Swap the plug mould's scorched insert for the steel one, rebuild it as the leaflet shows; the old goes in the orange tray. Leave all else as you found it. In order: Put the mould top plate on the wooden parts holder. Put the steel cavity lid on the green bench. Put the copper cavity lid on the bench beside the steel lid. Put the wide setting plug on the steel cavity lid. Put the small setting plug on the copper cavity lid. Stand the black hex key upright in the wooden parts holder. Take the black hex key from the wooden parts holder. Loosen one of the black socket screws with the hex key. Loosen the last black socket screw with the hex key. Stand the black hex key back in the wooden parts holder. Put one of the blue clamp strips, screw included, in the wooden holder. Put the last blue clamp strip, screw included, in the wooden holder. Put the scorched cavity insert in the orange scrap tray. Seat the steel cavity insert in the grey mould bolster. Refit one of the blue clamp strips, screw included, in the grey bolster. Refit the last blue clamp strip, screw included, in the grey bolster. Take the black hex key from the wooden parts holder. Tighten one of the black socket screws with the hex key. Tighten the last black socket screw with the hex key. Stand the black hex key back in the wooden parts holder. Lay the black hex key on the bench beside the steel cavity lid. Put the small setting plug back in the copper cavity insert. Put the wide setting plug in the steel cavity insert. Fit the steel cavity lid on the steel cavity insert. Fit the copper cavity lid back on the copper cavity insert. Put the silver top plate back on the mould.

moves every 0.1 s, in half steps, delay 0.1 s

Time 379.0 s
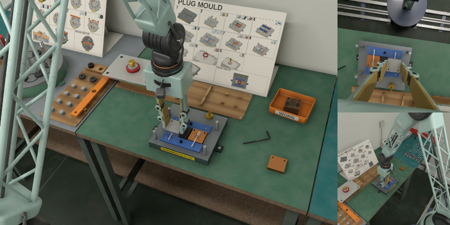C546 R483709442500600501410500544049e453518398

hold
R500498500500500500500
R500498500
hold
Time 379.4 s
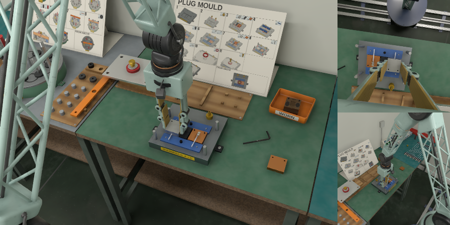C546 R483709442500600501410500544049e453518398

hold
R500498500500500500510
R500500500
hold
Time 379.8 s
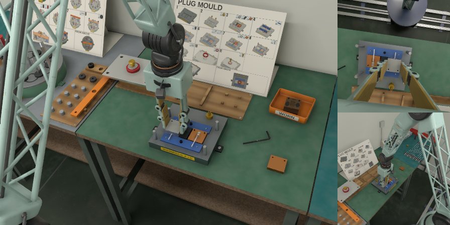C546 R483709442500600501410500544052e453518398

hold
hold
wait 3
R502486499498500501500
R507472496
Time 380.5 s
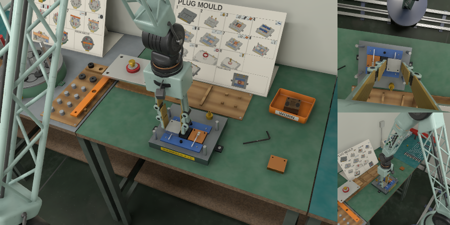C546 R483709442500600501410500544059e453518398

R531468486
R557478474
R581492462
R591500456
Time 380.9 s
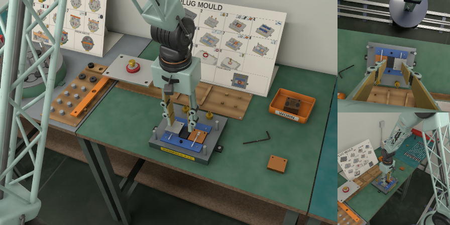C546 R491703439499600500410499544059e454516393

R598506454
R598506454
R598504452
R598504452
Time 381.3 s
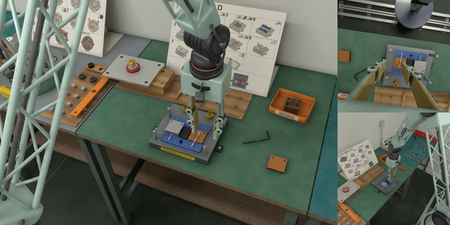C546 R510704429498600501410498544059e466518387

R598506454497500495500
R598506454
R598504454
R598504452
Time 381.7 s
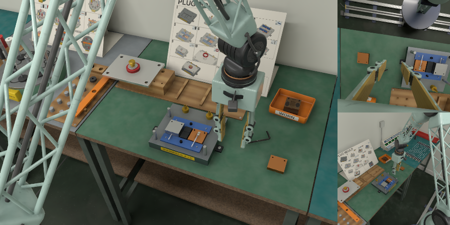C546 R530705420498600501410498544059e477521381

R599506455
R598506454
R593510457
R581516462
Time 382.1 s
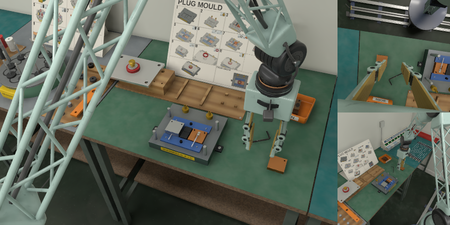C546 R550706410498600500410498544059e488526375

R555524474
R528530487
R509522498
hold
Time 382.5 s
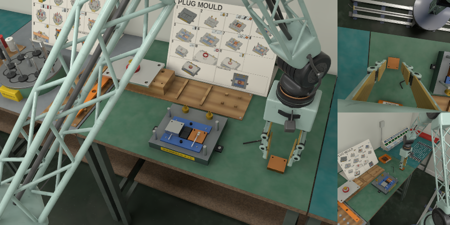C546 R560710406499600500410499544059e497531373

hold
hold
hold
R500516500
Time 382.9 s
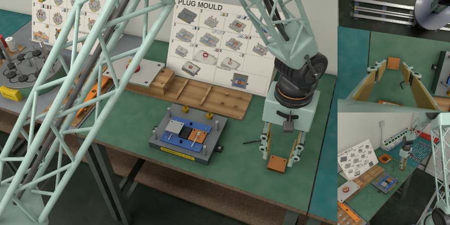C546 R560711406500600500410500544059e497532373

R500532500
R502542501
R500534500
R500520500
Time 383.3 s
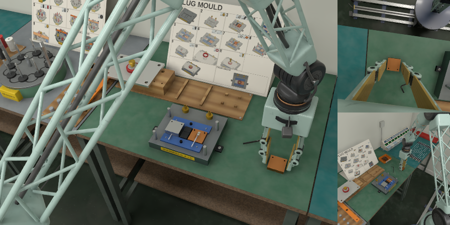C546 R560717406500600500410500544059e500535375

hold
hold
R500498500500498500479
hold
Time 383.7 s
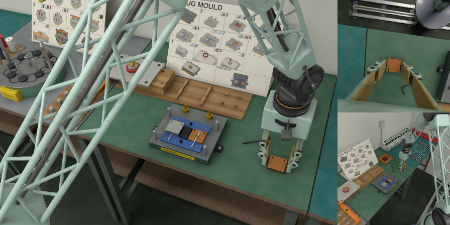C546 R560719406500600500410500544059e501536376

hold
hold
hold
hold
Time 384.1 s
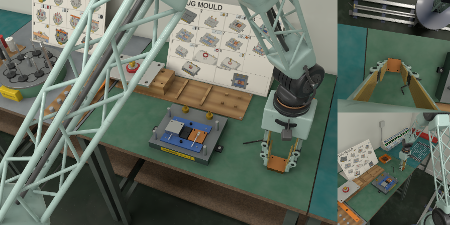C546 R560718406500600500410500543049e501536376

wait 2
R486482506
R467466516
R436458530
R414468541
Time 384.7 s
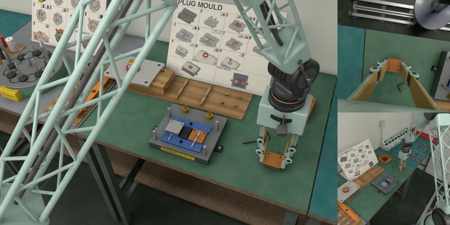C546 R555714408501600500410501543049e498533376

R396474548
R395474550
R393476550
R394476548
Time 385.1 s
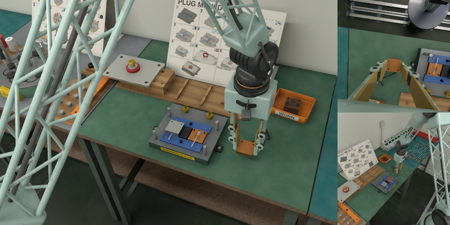C546 R535709418502600499410502543049e483525381

R394478548
R396478548503502505500
R398482549
R407486543501500504500
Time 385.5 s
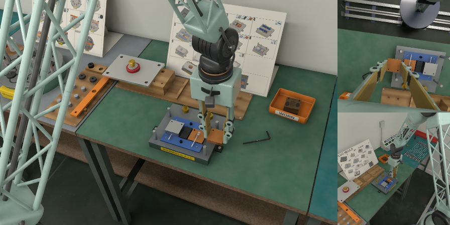C546 R513704427502600500410502544049e469519385

R435504532
R464518517
R488520507
hold
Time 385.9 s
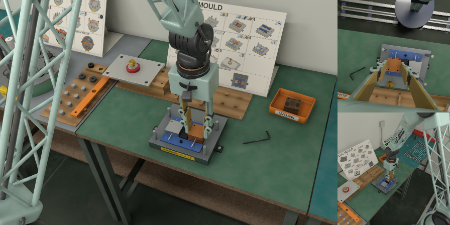C546 R501706433501600499410501544049e461518390

hold
hold
R500510500
R500520500
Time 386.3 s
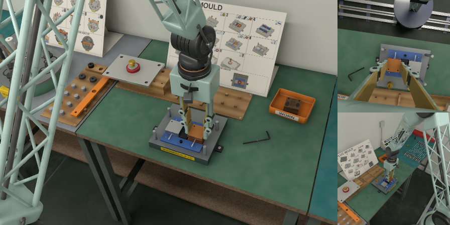C546 R501706433500600500410500544049e462519391

R499518502
R500506500
hold
hold
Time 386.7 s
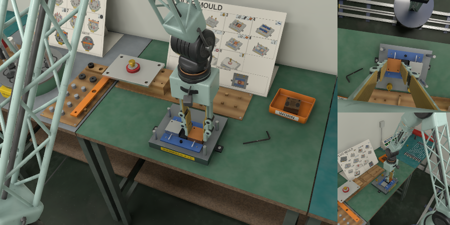C546 R501709433500600500410500544049e464520392

R500500500
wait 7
R500500500500500500510
hold
hold
hold
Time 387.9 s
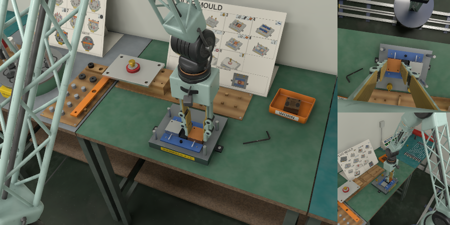C546 R501709433500600500410500544054e464520392

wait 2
R500496500
R499476504500496500500
R492458512500488500513
R475452539500474500500
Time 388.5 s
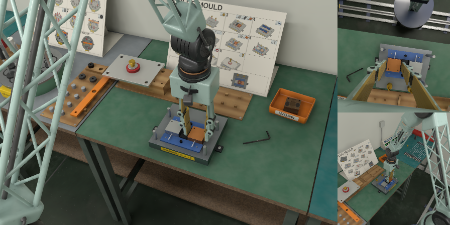C546 R501708433500600500410500543059e463519391

R457464565500464500524
R443480586499456502500
R439492593499454502511
R436498599499452502500
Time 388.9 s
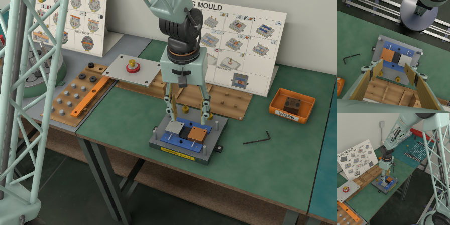C546 R494699445501600500402501521084e454516393

R434496598502452501514
R436496599503452503500
R436498597503454503515
R436498597503454503500
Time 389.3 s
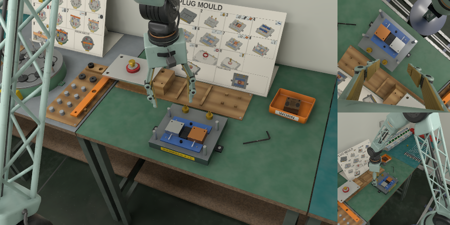C546 R480698465501600498401501487107e446519404

R436496597503452503514
R436498599503452503500
R436500599503452503514
R436498599503454503500
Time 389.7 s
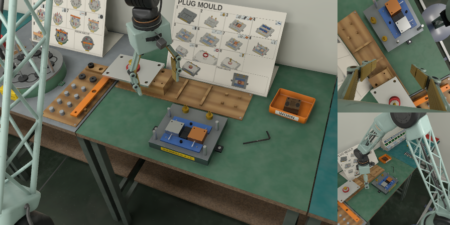C546 R468698485501600498411500455129e438524414

R438496597503454503515
R438498599503452503500
R436498597503452503513
R439504593504456501500
